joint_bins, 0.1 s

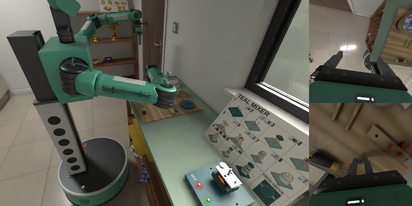R joints 81 27 -93 108 80 -86 36, 507 -52 45, 0 0 -100, 71 -70 0, 22. L joints 133 65 -120 95 108 -99 27, 553 459 313, 0 0 -100, 0 -100 0, 110. Torso joints 602. Base. Camera 183 -943 647, 30 77 -57, 94 -35 3

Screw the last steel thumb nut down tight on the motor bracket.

129 128 129 129 129 127 128 43 128 128 128 128 128 128 128 255 128 128 128 128
